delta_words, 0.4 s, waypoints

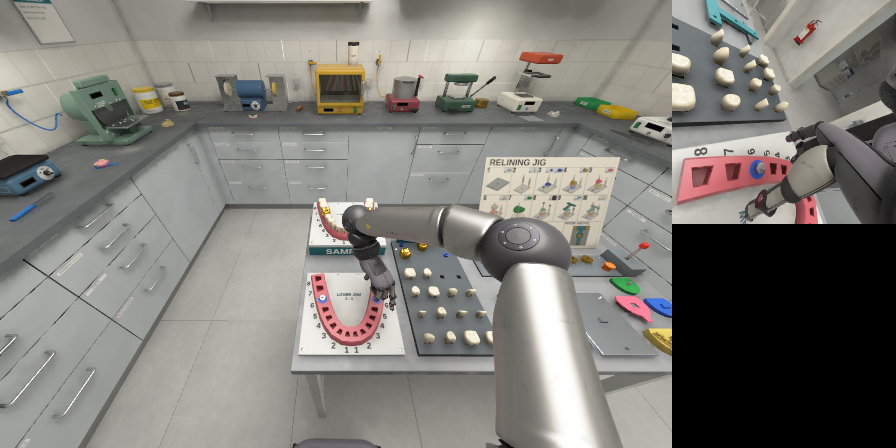R 109 510 307, -1 100 0, 53 0 -85, 61, tips 13 -11 103, 13 89 104, 5 36 62, -8 34 55. Base. Camera 567, 0 67 74, 100 0 0

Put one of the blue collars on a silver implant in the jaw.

R right 10 up 5 away 20 tipaway 1 ccw 8 tipright 2 close 12t500511501i500489501m500500500r500500500 B500501500
